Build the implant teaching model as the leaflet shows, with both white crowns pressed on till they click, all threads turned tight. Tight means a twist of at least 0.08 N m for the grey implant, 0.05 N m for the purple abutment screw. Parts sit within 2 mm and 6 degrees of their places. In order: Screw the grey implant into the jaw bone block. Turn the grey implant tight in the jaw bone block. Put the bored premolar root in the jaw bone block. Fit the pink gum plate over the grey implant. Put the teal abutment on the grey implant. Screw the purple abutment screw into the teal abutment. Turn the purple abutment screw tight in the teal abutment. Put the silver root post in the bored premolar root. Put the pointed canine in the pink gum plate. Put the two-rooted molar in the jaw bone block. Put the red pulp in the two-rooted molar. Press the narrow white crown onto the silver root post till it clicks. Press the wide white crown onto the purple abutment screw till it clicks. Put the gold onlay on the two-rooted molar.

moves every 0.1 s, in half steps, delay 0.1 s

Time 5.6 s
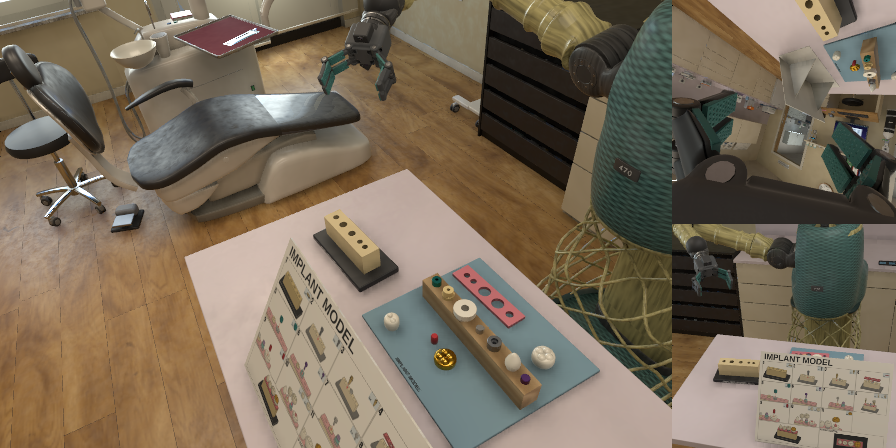C541 R493611472463543418591501459112e577594622

R500498491e500476491
R500500491e500478491
R500498491502502499500e498480492
R500498491e498480492
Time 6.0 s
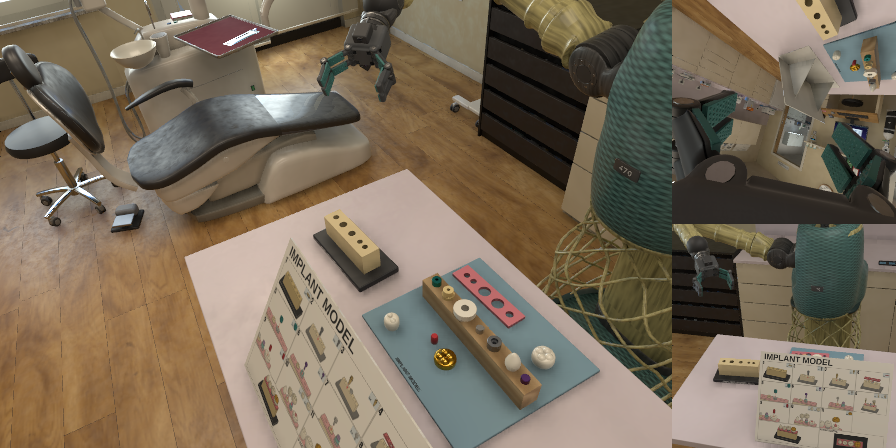C541 R492610471463544418591501459112e577589620

R498496479504502498500e498444474
R495494458506502495500e497396448
R494492443510502493500e494378429
R494492438511504495500e491390424
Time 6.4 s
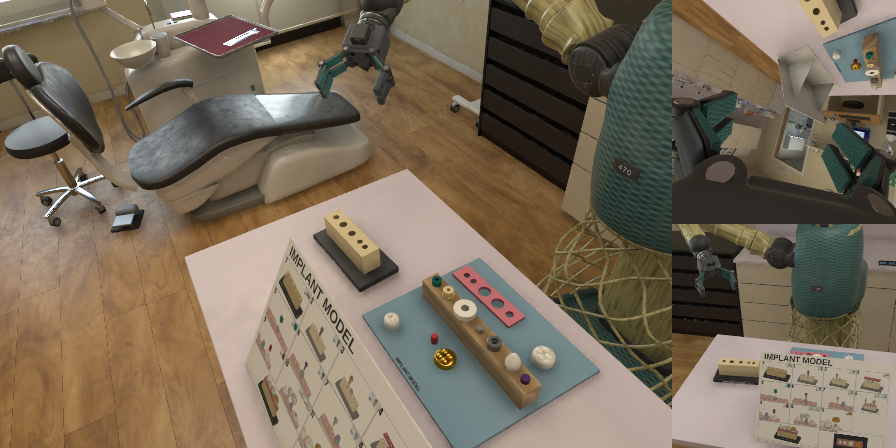C541 R491609463463549421591500458112e576570610

R494490438511504495500e490400420
R490490434510504493500e489396405
R486490427512504492500e488396390
R488488417513504491500e488404381
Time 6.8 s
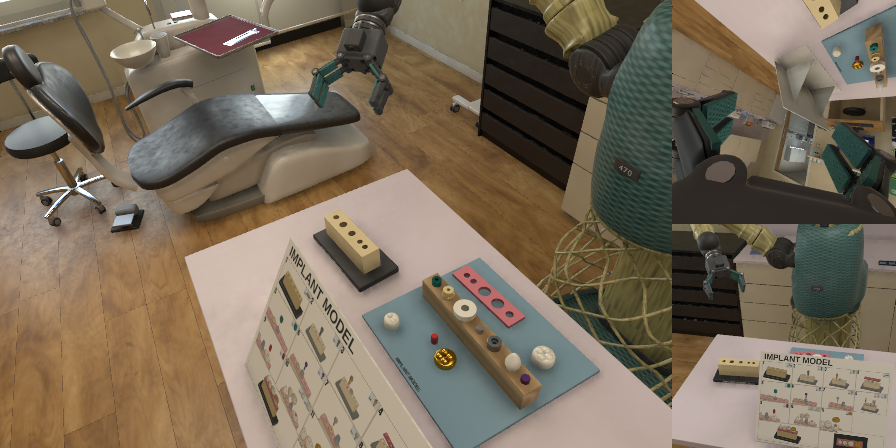C541 R489607448464558427589498455112e573548589

R488484408515506490500e490408371
R487486406516506492500e492416361
R485486402516506492500e495426355
R482484397517506489500e500434346
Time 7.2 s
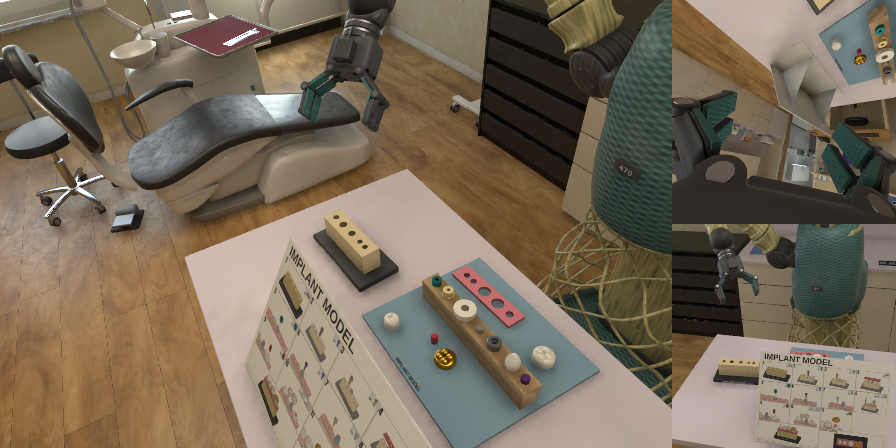C541 R485604427466569436587498451112e571529559

R483484393519508488500e501446339
R483484388518508491500e505456335
R482484386518508491500e510468330
R482482386520508490500e511482329
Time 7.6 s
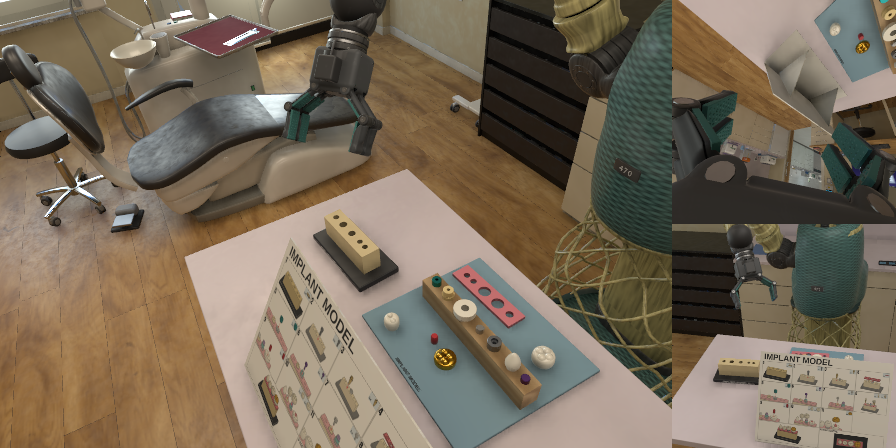C541 R481601403469580448584497446112e571520522

R482482386521508492500e513494328
R480484387519510493500e514508330
R480484387519510493500e516522329
R481484389519510493500e514538330
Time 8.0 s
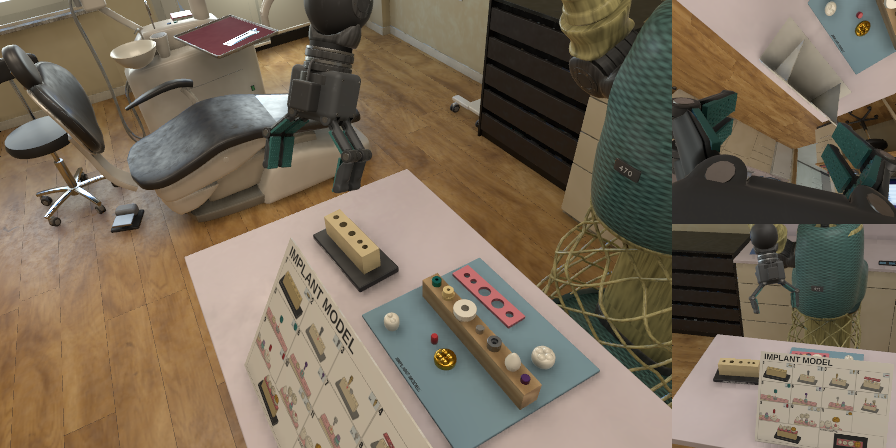C541 R477597378472589464580500440112e574522484

R480484392519510493500e512554335
R484488410515508495500e508558362
R490492440510504497500e506546408
R495494471504502500500e505526451
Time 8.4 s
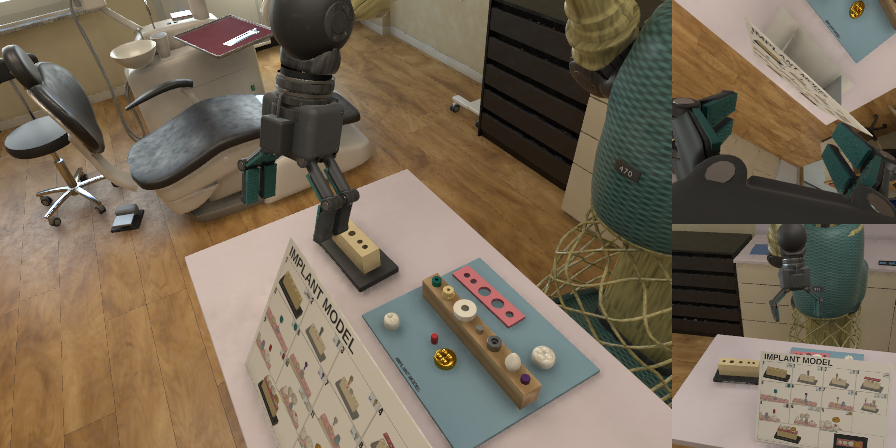C541 R474594357476594476577504436112e575533454

hold
hold
R498500501
hold
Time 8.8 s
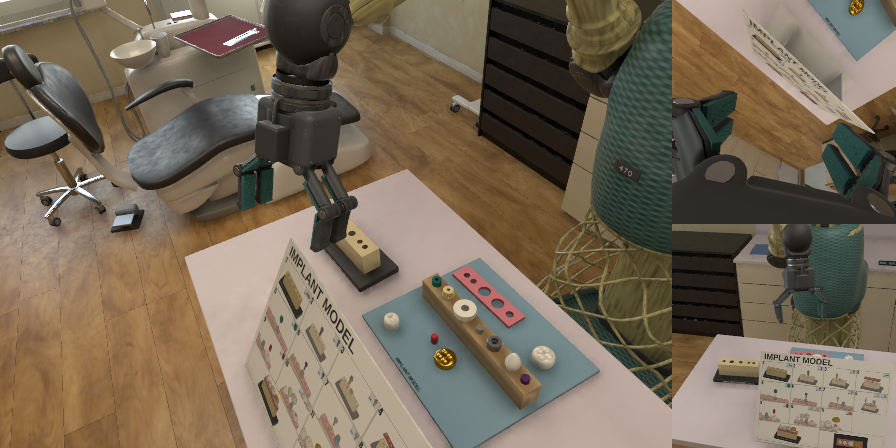C541 R474594356475594476577504436112e576534452

R503502501501496502460
R511504504504486503460
R524510504507470505460
R538520506512452510460
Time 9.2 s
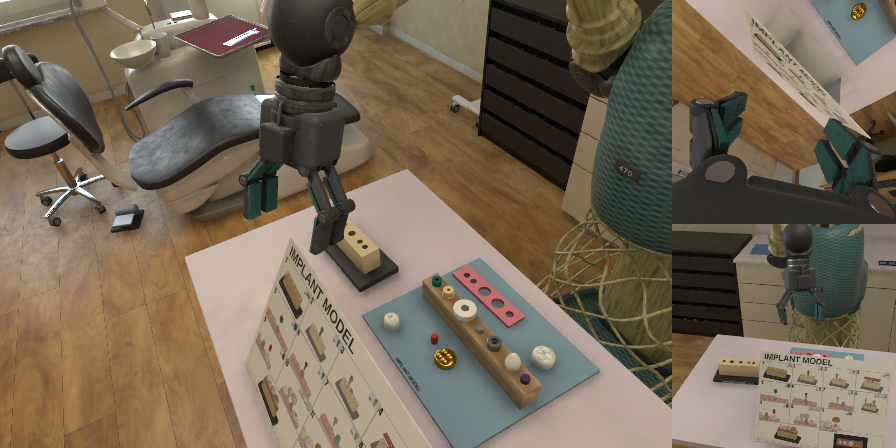C541 R476595357476594476584508446071e576533454

R548524507516440514468
R554526509517432516500
R556528510517426516500e498476550
R556528510517424516500
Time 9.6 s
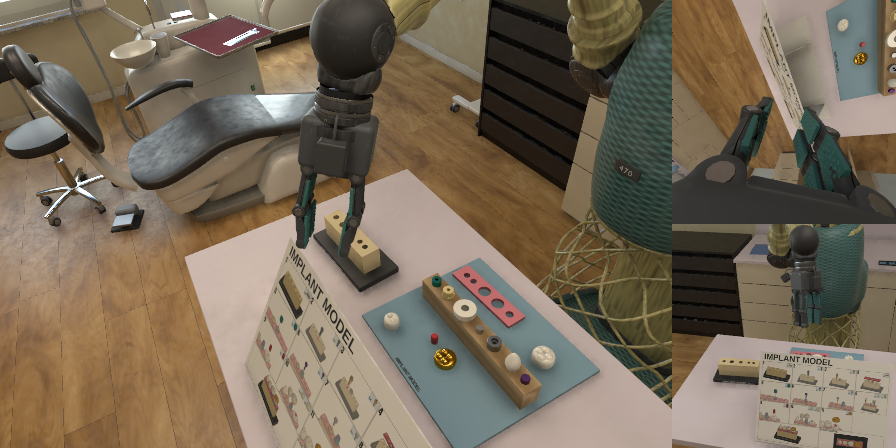C541 R488601359476594476597524495040e579527462

R556530510516426514500
R558530509518426513500
R558528509517426516500e486490543
R556530510517426516500e482494545
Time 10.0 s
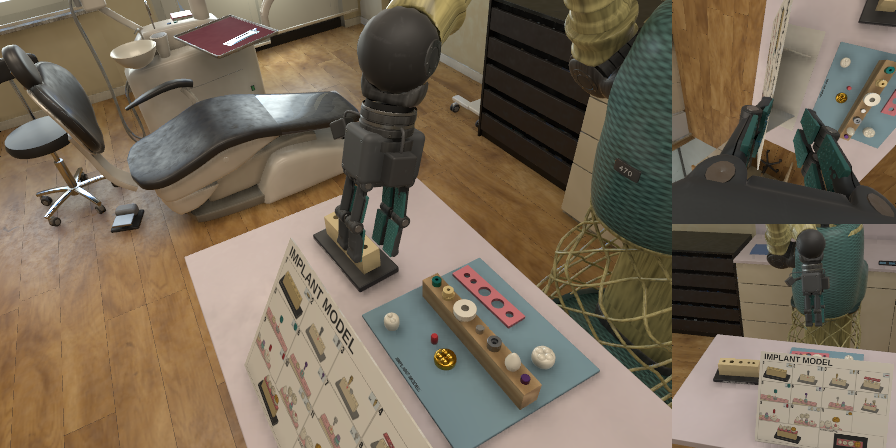C541 R500608361478594476580532551040e577524472

R556530510517426516500e480498541
R555530508517426516500e479500539
R557530507517426516500e476502537
R556530510516426514500e475504535
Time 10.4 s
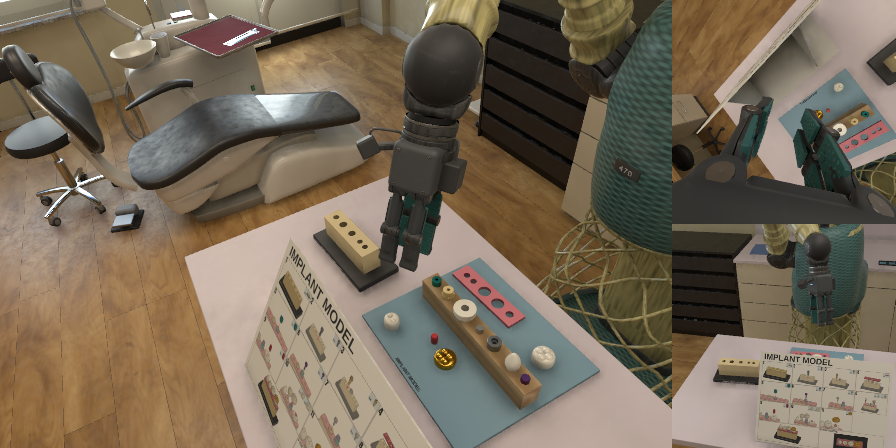C541 R513615363479595476533531589040e573523481

R554532509516426514500e473508531
R551534508516424514500e469514527
R548538507518424513500e463518520
R544542507518426513500e458524514
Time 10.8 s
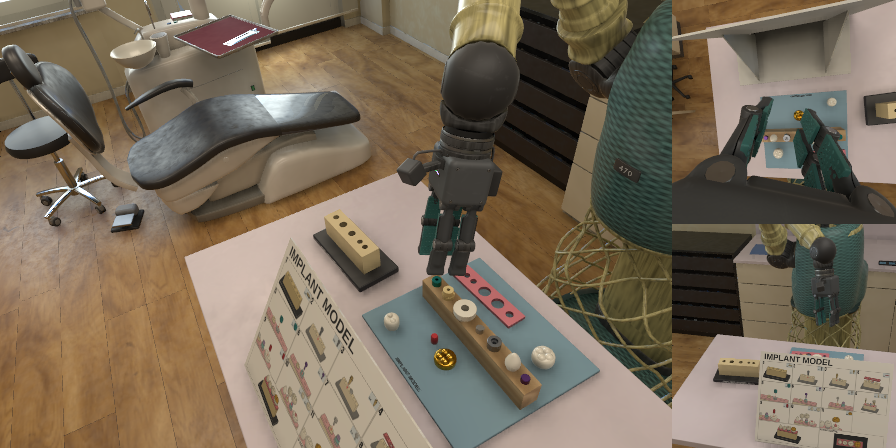C541 R524623365481595476475519595040e567526487

R541548506519426511500e455530509
R538552506520426508500e450538502
R533554504521426505500e447544497
R529556504521424505500e446548491
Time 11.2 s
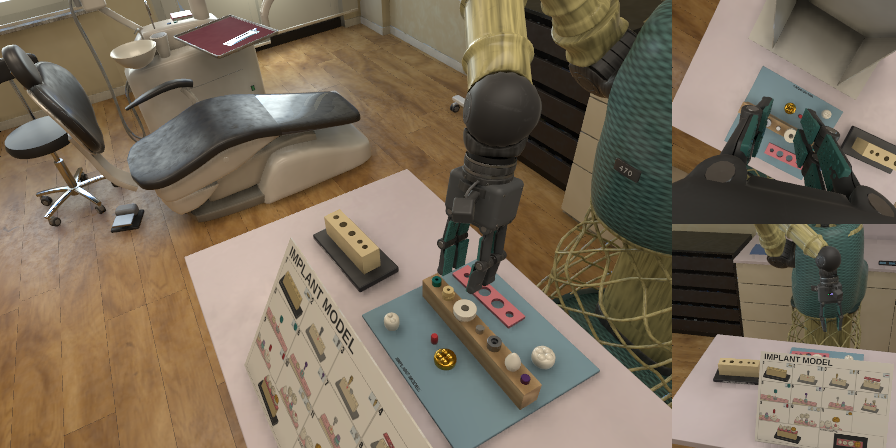C541 R533634366486597481426502567040e556533487

R527558505520424504500e447552488
R526560503521424501500e447556484
R526562503520424499500e448560481
R526562503516424496500e450560480
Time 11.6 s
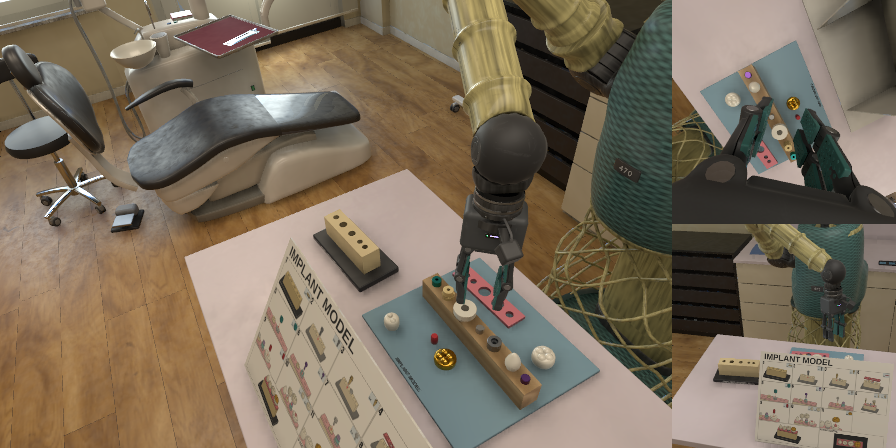C541 R538648367493599491401494514040e545545484

R526558503513428496500e455560482
R523554502513432496500e462558481
R519544502511444495500e469548482
R512530501507464496500e479532490
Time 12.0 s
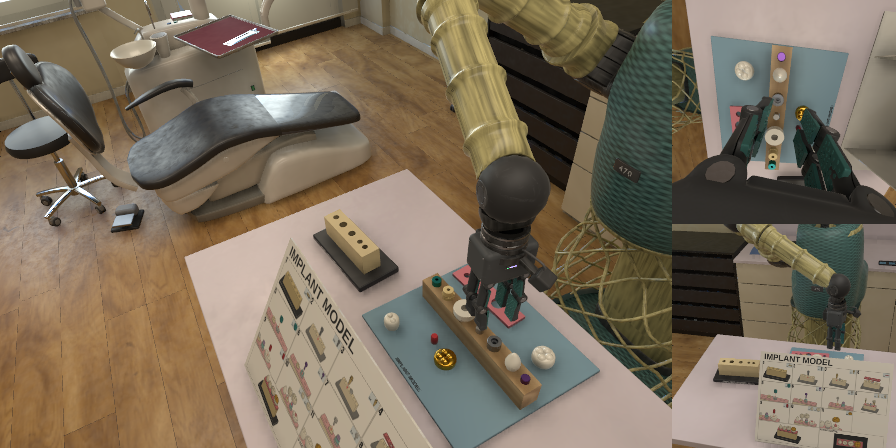C541 R543660368499600499407499464040e536558480

R507514501504480498500e490516494
R505504502
R502500499
hold
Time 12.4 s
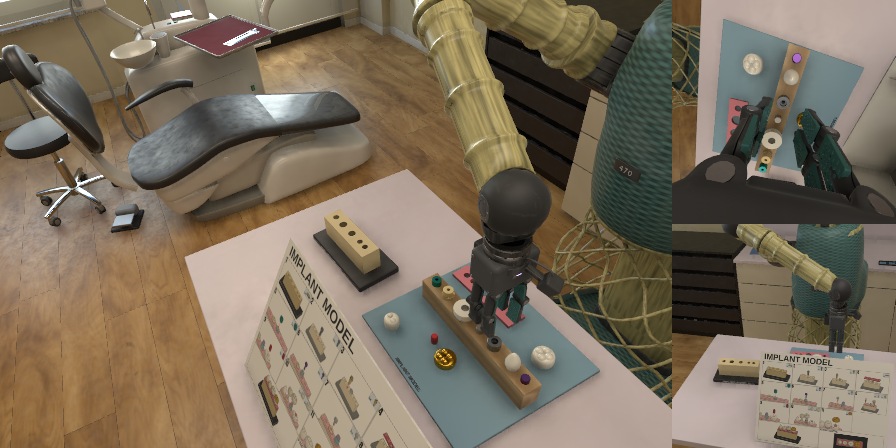C541 R544661368500600500411500455040e535560479

hold
R500510500
R502522499
R504540496
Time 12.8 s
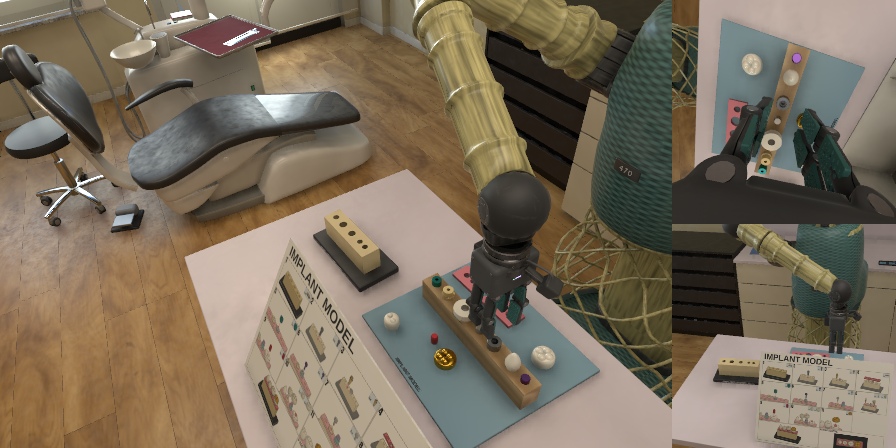C541 R544664368500600500410500456040e535560478

R506554495e489524483
R504556496
R502548499
R502536499
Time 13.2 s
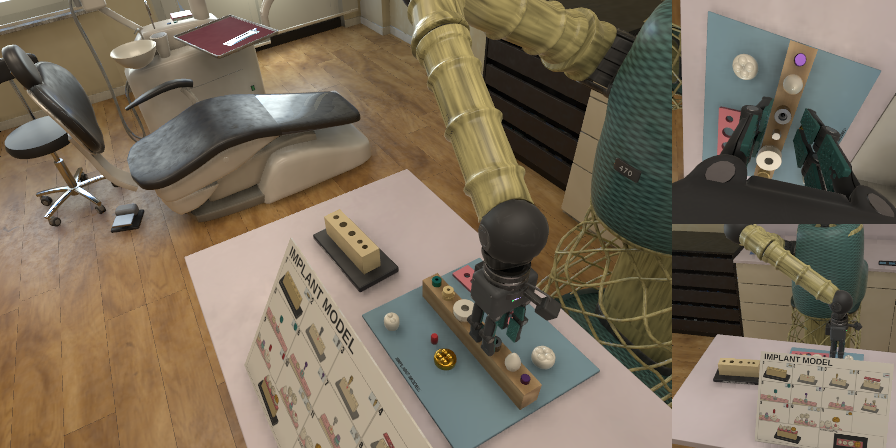C541 R545676367500600500410500456040e533565474

R502526499
R502514499
hold
hold
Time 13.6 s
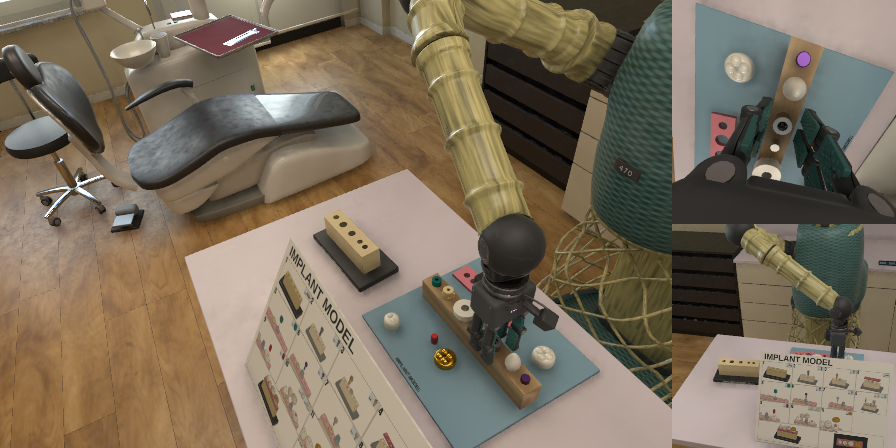C541 R545679366500600500410500456040e533567473

R500498500500500500473
hold
hold
hold
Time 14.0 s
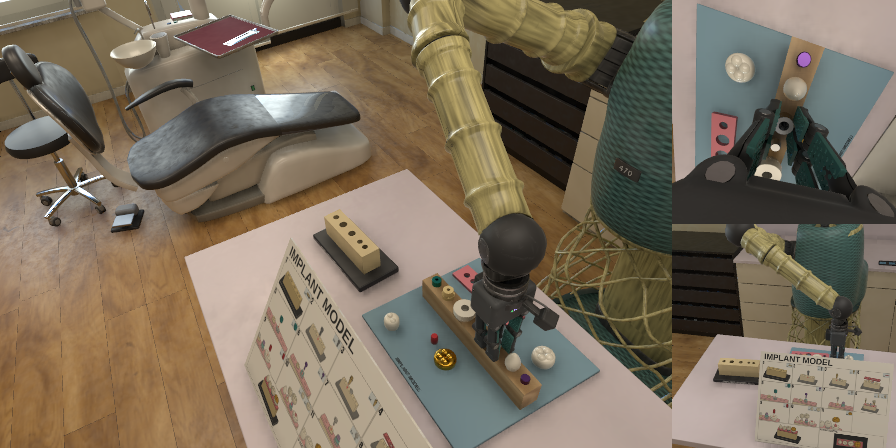C541 R545679366500600500410500456019e533567473

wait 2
R500488500500500500490
R500476500
R500466500e503490514
R500464500e501490515
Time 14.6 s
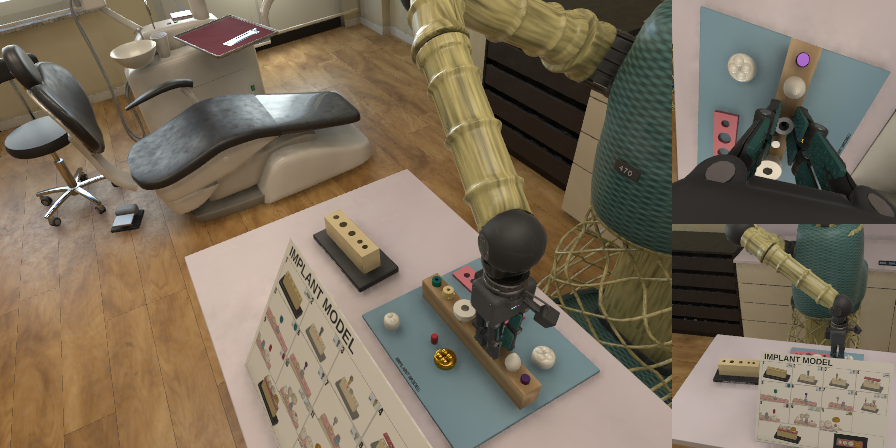C541 R545676367500600500410500456019e533565474

R500464500
R500462500
R495454507
R485450519
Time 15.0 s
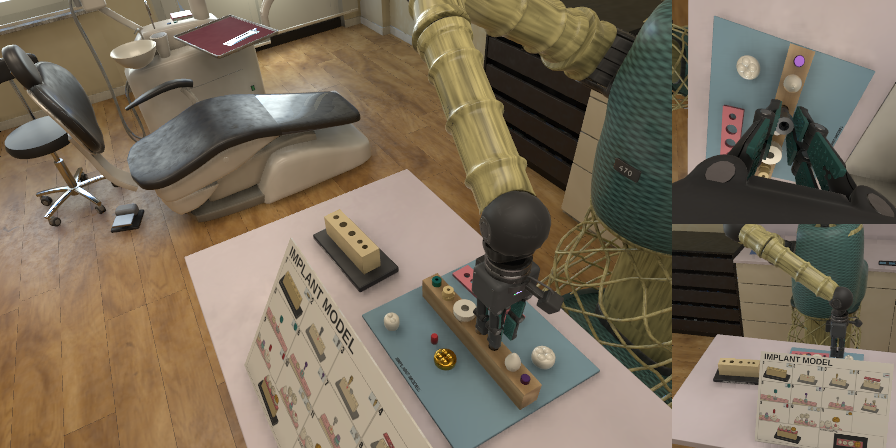C541 R545667367500600500410500455019e535561477

R466464544500498500500e488492557
R445482570e479502580
R430492588499498498500e476504597
R425494595500496500500e478506600
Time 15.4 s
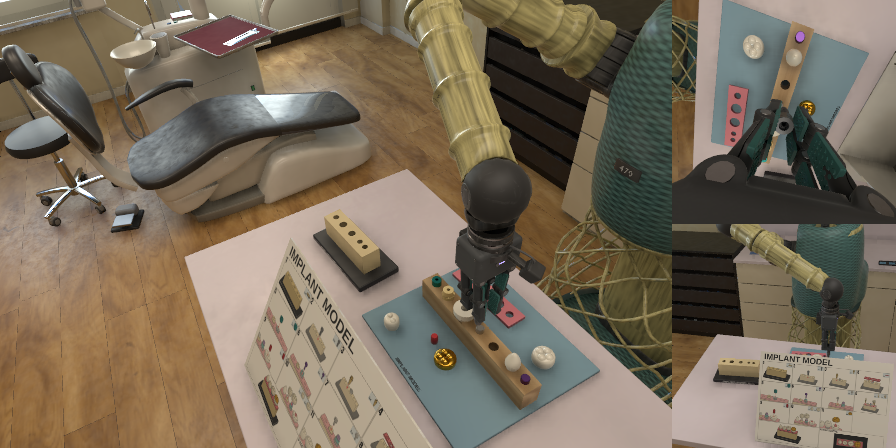C541 R536661378500600500411500454019e531560494

R424496598e483508600
R422498599502498499500e486512598
R422498599502498499500e491514598
R423498601e493516595
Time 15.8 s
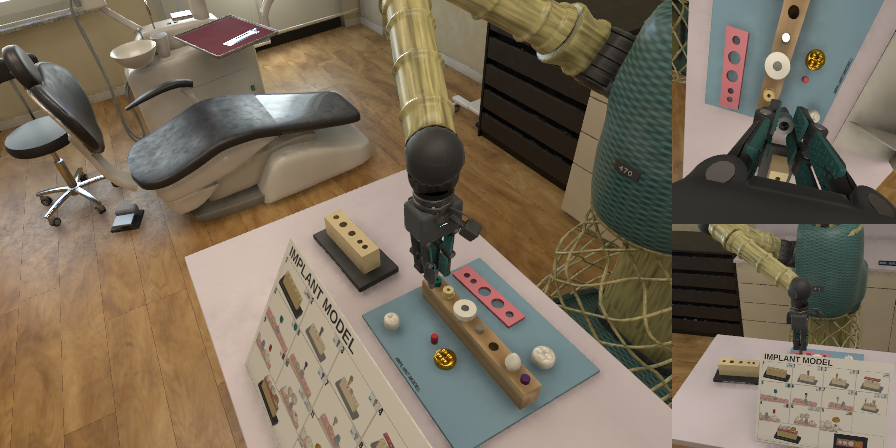C541 R518660400501600499412500453019e528563517

R422498599501496502500e497518593
R421496597e500520589
R424496598503498501500e504522585
R423498596503498501500e506522580
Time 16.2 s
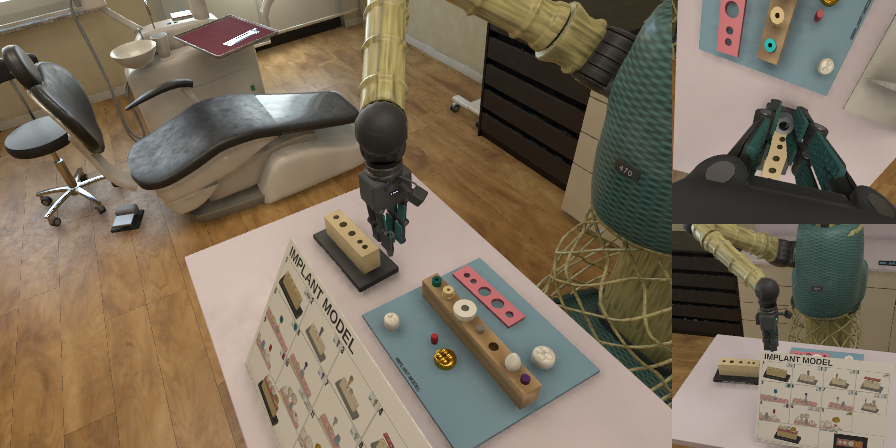C541 R501659423500600499413500451019e527568538

R433498585e507520568
R445500570500498500500
R466512544
R485520519
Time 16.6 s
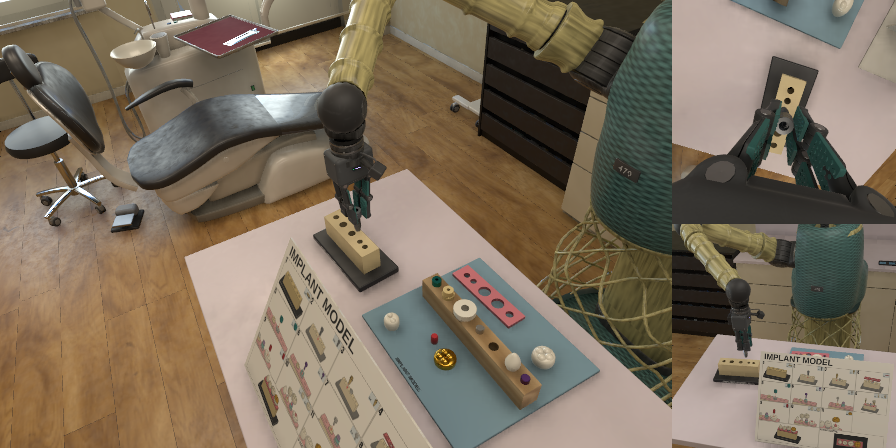C541 R487660440501600499414500449019e529572550

R496516504
hold
hold
hold
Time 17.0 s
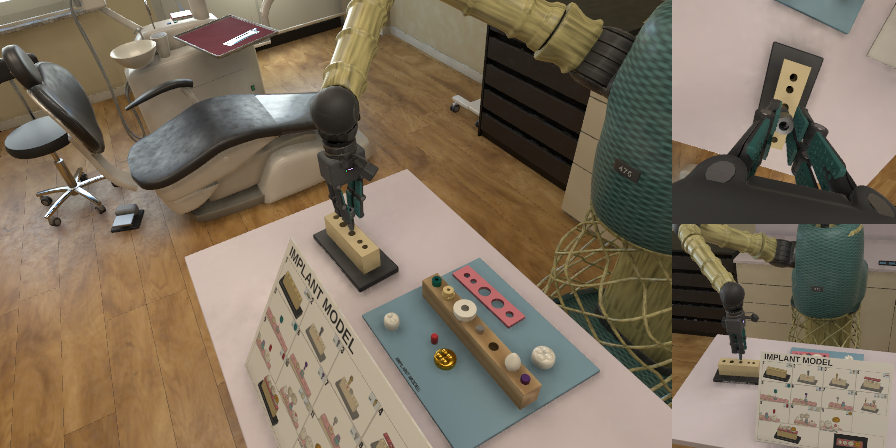C541 R486662442500600500414500449019e528572550

hold
hold
R501498497
R500498496
hold
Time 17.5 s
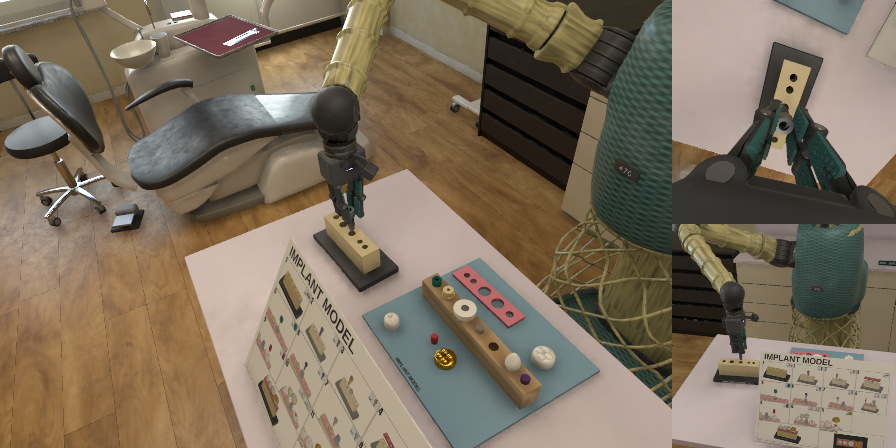C541 R486662441500600500414500449019e528572550

hold
hold
R501508502
R501516502
R500520500
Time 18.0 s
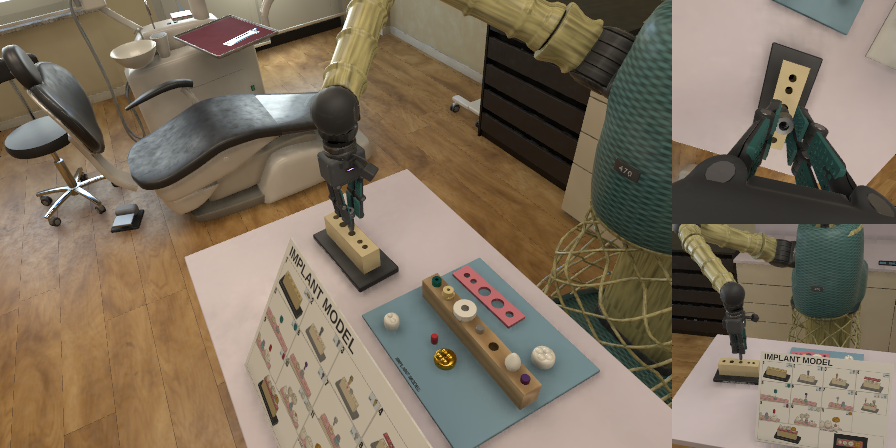C541 R486663442500600500414500449019e528573550

R500518500
R500510500
hold
hold
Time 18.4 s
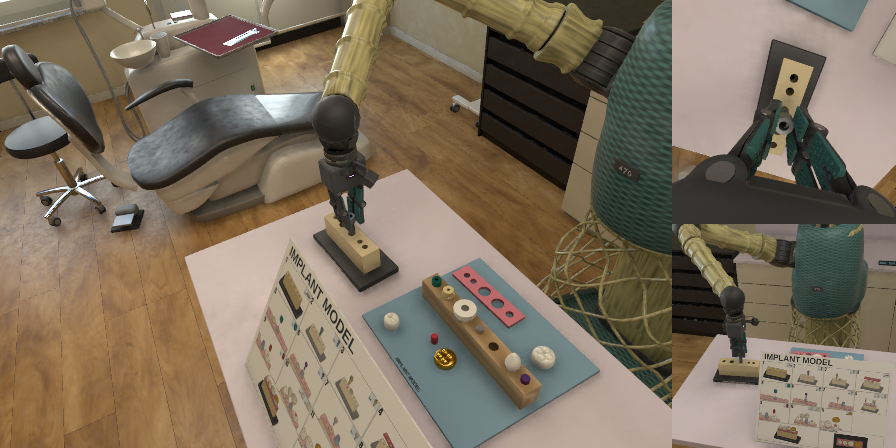C541 R486667442500600500414500449019e527574549

R502506499
R502514499
R500518500e493512499
R499520498e493514499
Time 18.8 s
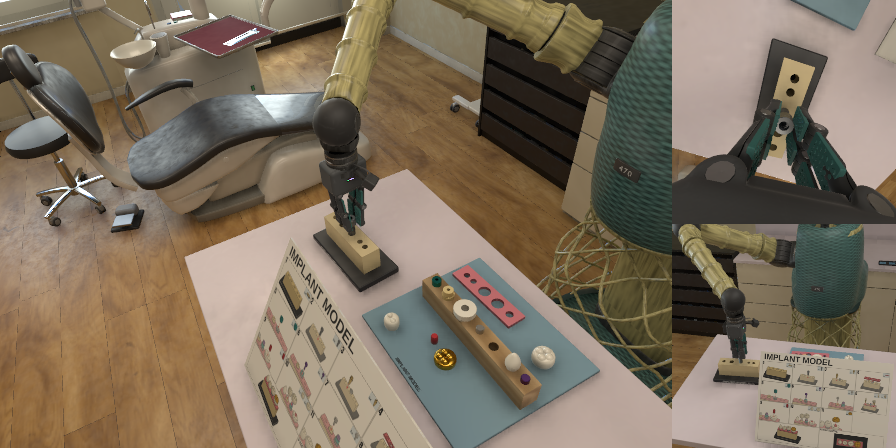C541 R486669442500600500414500449019e527575549

R501518497e495510498
R502516499
hold
R499502498500506500500
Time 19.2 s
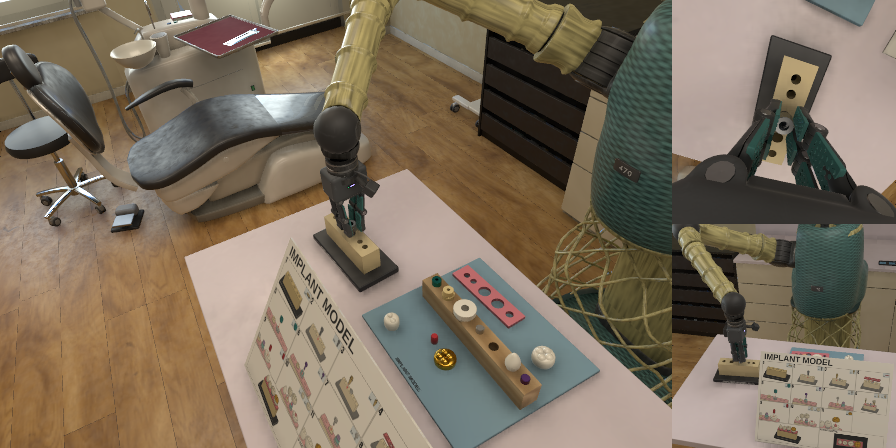C541 R486673442500600500414500449019e526576549

R501500497500542500500
R501500497500582500500e507476488
R501502497500598500500
R501502497500602500500e511468481
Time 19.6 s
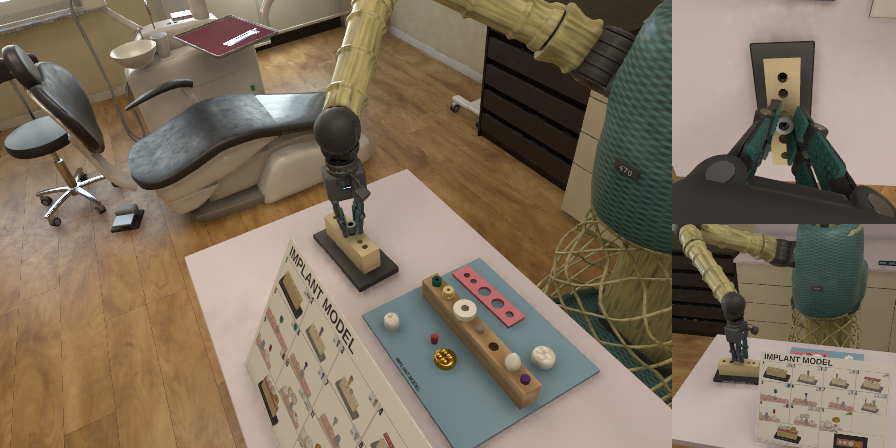C541 R486673442500600500400500498019e527572546

R501502497500602500500e513470480
R501502497500602500500
R501502497501602502500e515464472
R501502497503602501500
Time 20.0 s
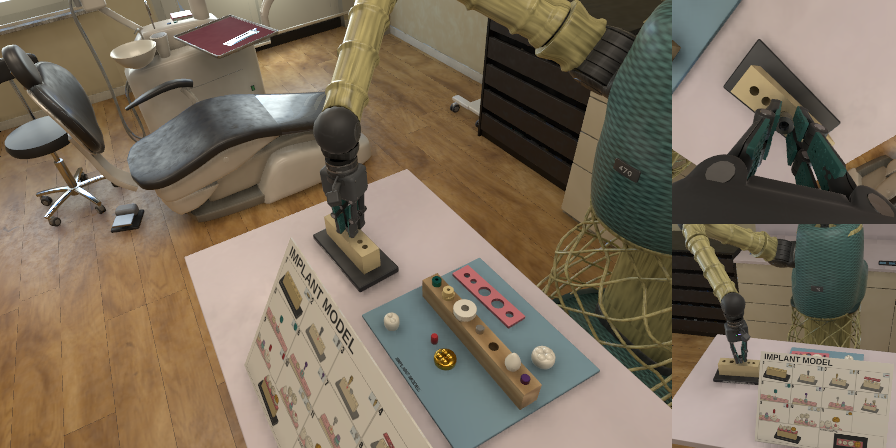C541 R486673442500600500428500569019e531564541

R501502497500602500500e517462467
R503502496500602500500
R503502496502602499500e519458462
R503502496502600499500
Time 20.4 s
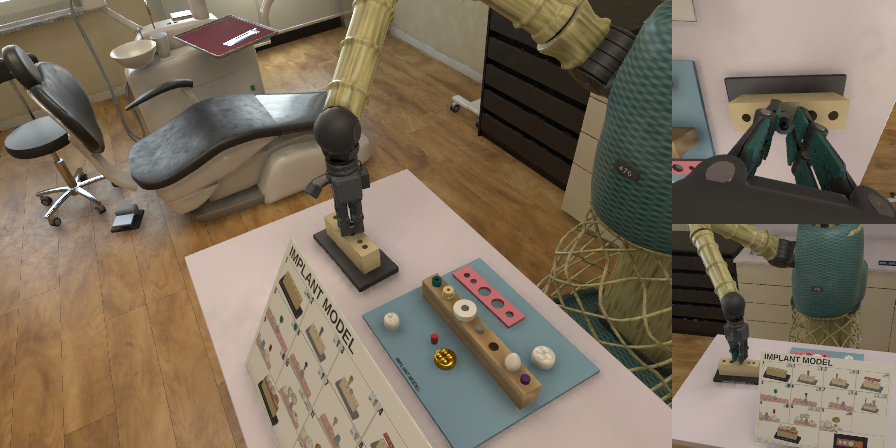C541 R486673442500600500498500600019e535555534

R503502496500600500500e524458454
R503502496502602499500e527460451
R503502496502602499500e528460444
R503502496503602501500e529458441
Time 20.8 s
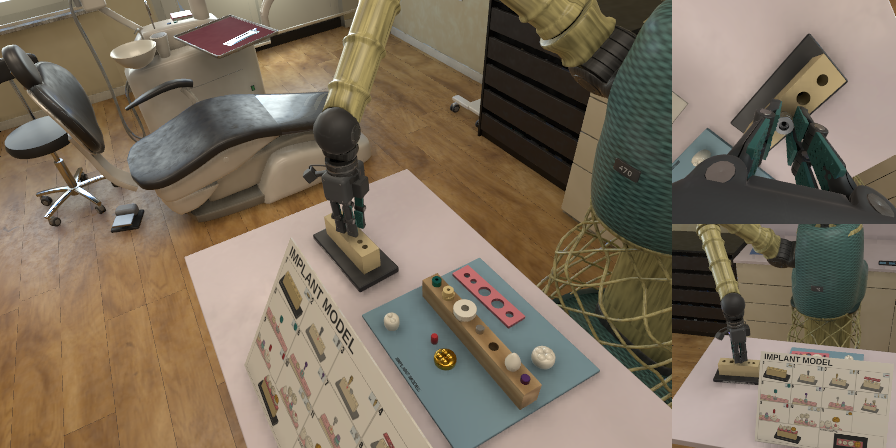C541 R485673442500600499569500573019e541546524

R503502496503602501500
R503502496502600499500e533462432
R503504496502600499500e534468429
R503504496502602499500e535470427
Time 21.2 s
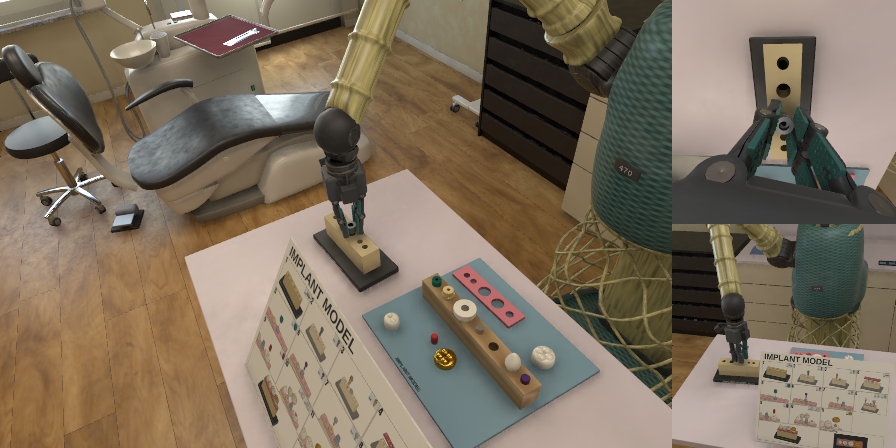C541 R485673442500600499600500504019e548538510

R504504496502602499500e536474424
R504504496502594499500
R503502496502558499500e519488453
R503502496502520499500
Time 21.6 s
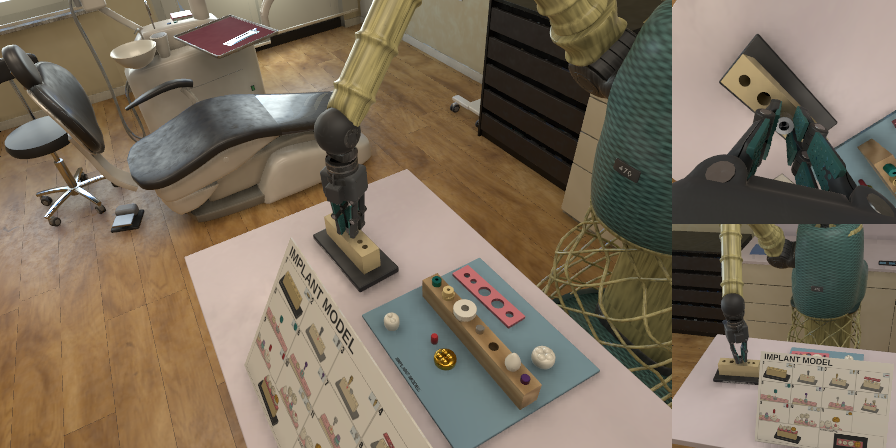C541 R485673442500600499582500443019e554533497

hold
hold
hold
R503500496502498499513e507498488
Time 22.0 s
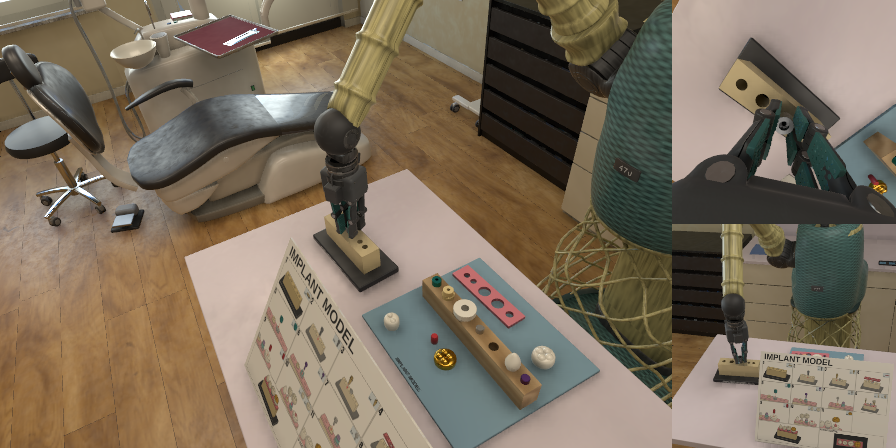C541 R485673442500600500581500442019e554533496

Re506498486
R503498496
hold
R501500502500492500500
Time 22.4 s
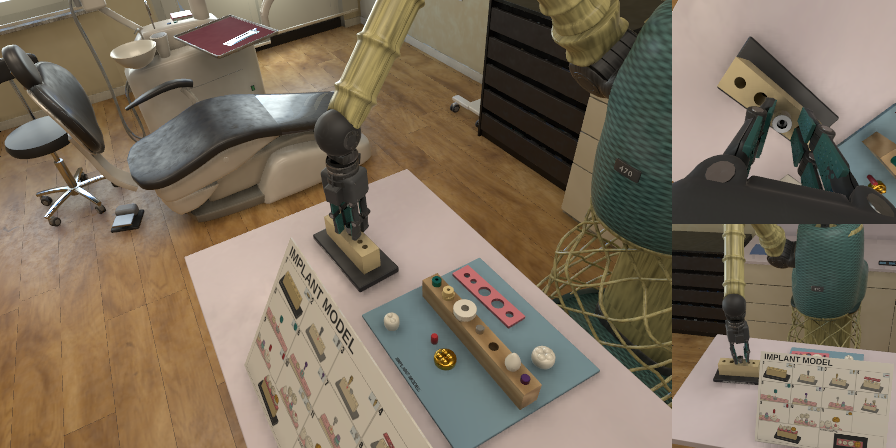C541 R486673442500600500582500442032e555533494

R502500499500454500500
R502500499497414499500e468518562
R498500501497396499500e459526580
R499500503500392500500e460532578
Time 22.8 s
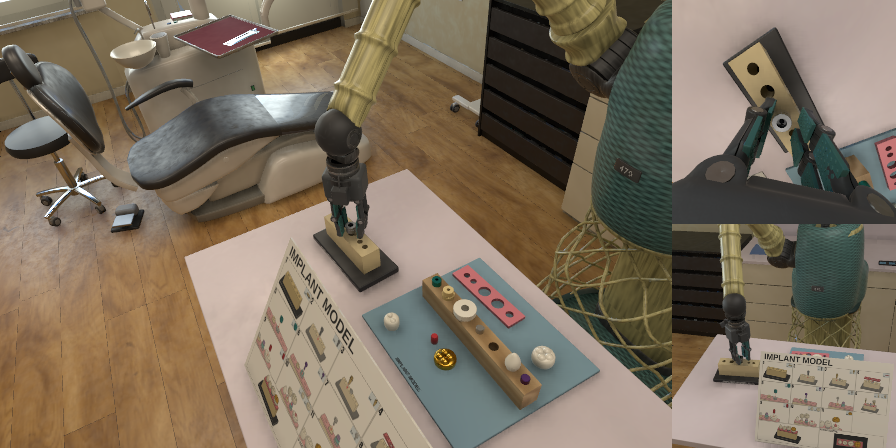C541 R486673442500600500600500493032e550536505

R500500500500392500500
R501498497499394498500e463538570
R499498498499394498500
R498502501497394499500e465546564
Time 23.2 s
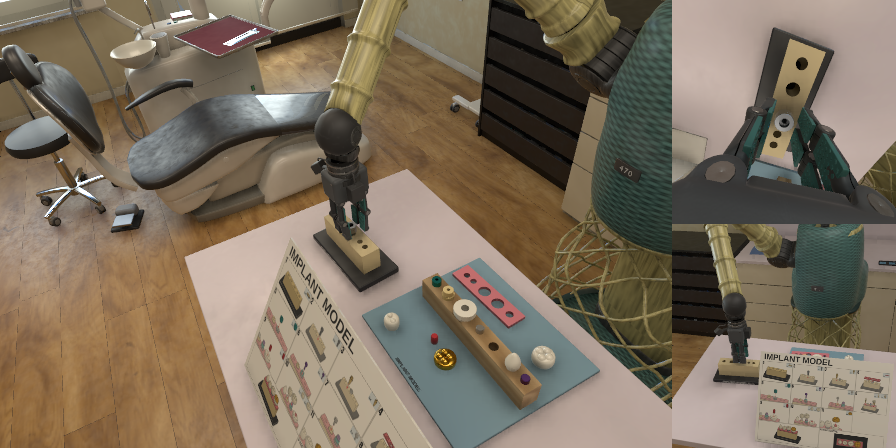C541 R486673442500600500572500569032e542544520

R500500500498394501500e467548563
R502500499500394500500
R502500499500394500500e472546547
R500500500499392498500
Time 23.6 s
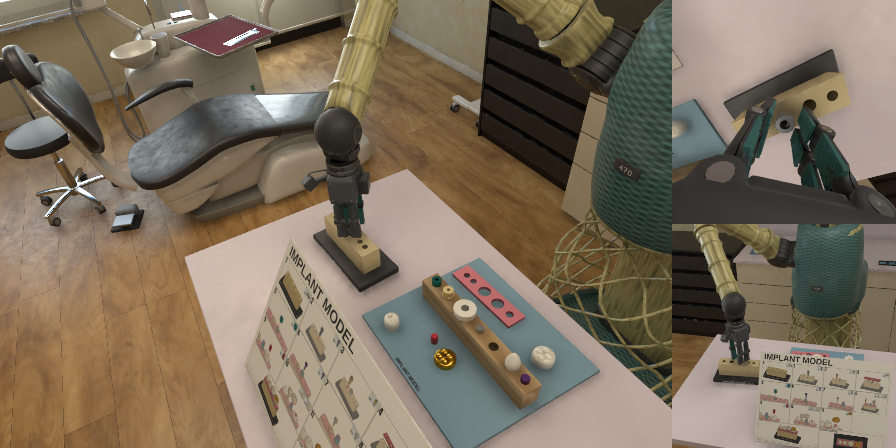C541 R486673442500600500499500600032e535554533

R500500500499392498500e476548541
R500500500500394500500
R502500499500394500500e480544532
R501498497499392498500
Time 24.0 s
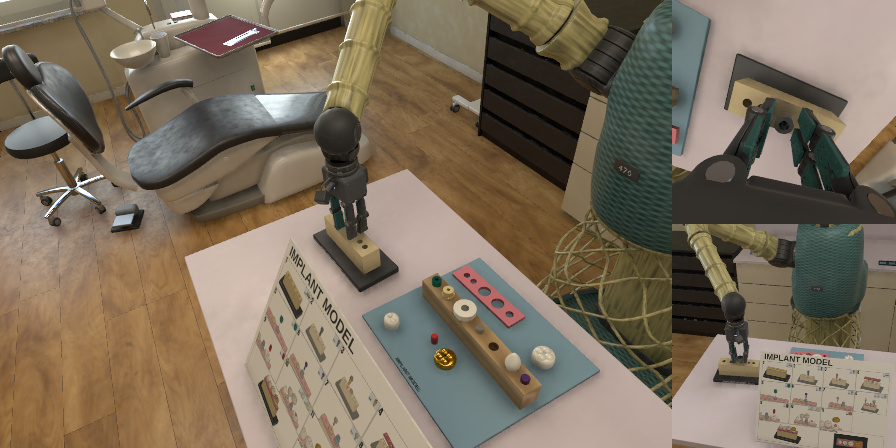C541 R486673442500600500425500567032e530564541

R500500500499392498500e483542529
R500502500500394500500
R500500500498396501500e487536522
R501498497500398500500
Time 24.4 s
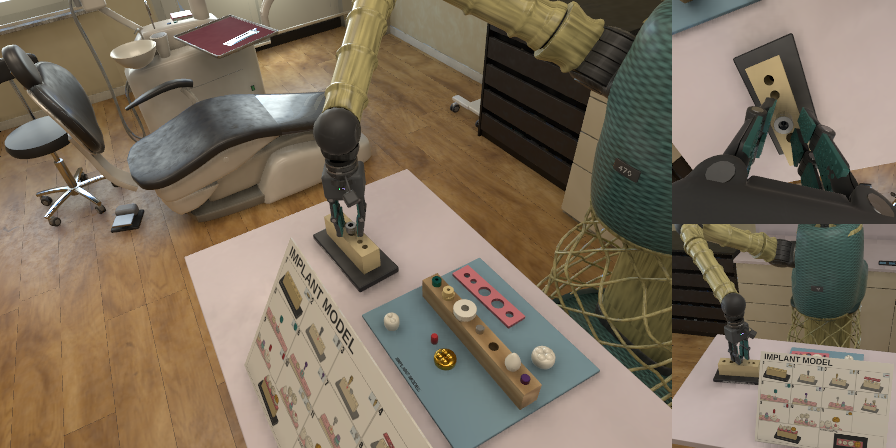C541 R486673442500600500400500491032e527572546

R500500500500398500500e488534517
R502500499499398498500
R502500499499398498500e490532516
R500500500500398500500
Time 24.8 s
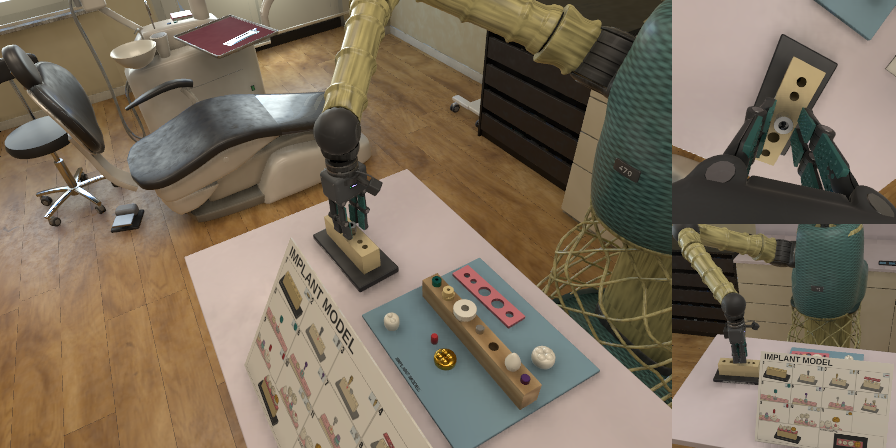C541 R486673442500600500436500423032e525579550

R500500500500398500500e493526512
R501500497500398500500
R500500500500398500500e493528512
R500500500499398498500
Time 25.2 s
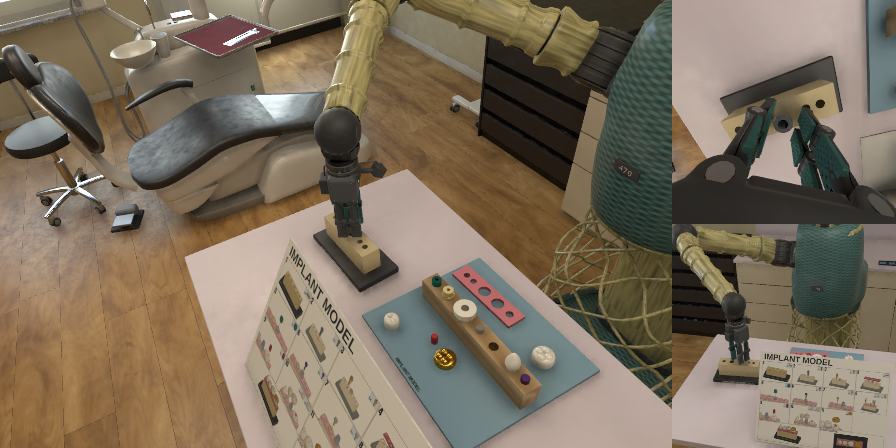C541 R486673442500600500509501400032e523585552

R500500500499398498500e494524510
R502500499500398500500
R502500499500418500500e496516506
R502498499500460500500
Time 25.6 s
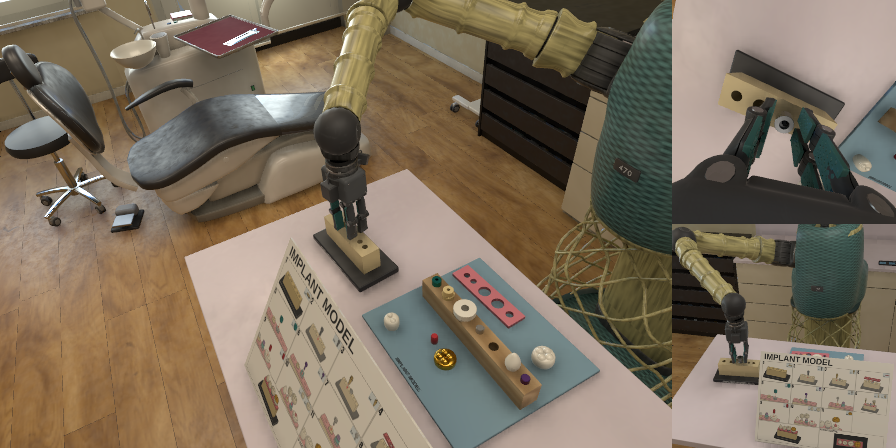C541 R486673442500600500573500432032e522589553

R500500500500490500500
hold
hold
R502500499500500500482
hold
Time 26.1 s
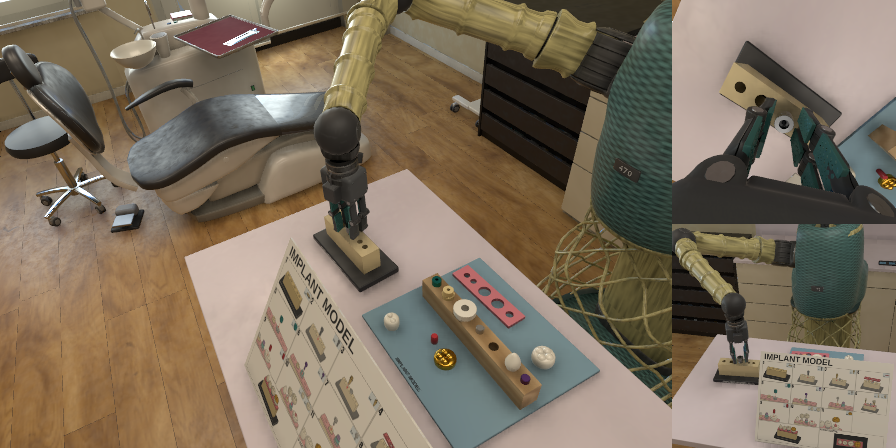C541 R486673442500600500576500435032e522589554

hold
hold
R499498498500506500500
R499498498500540500500e502494499
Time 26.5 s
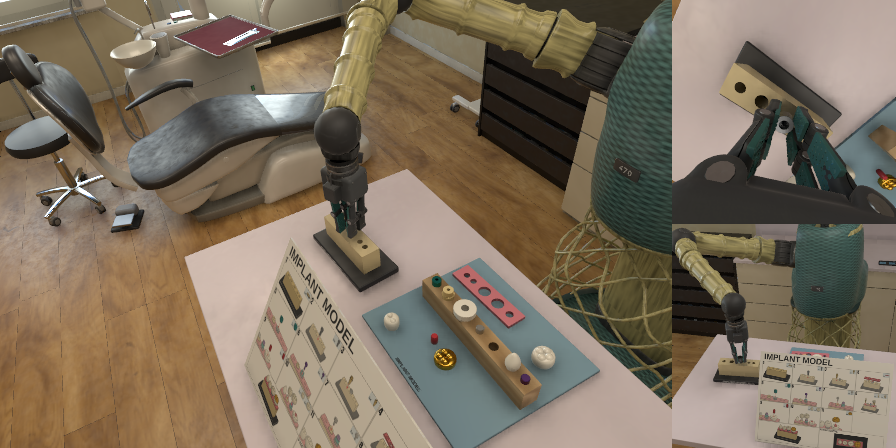C541 R486673442500600500576500435019e522589554

R499500498500578500490
R501500497500596500500e505480493
R501500497501600502500
R501500497501600502500e505478493
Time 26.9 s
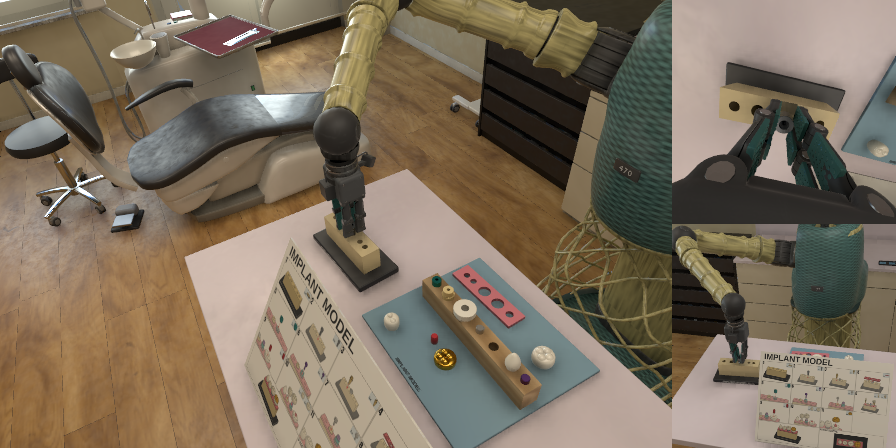C541 R486673442500600500527500404019e523585552

R501500497501600502500
R501500497500602500500e506476490
R501500497500604500500
R501500497501606502500e509472487
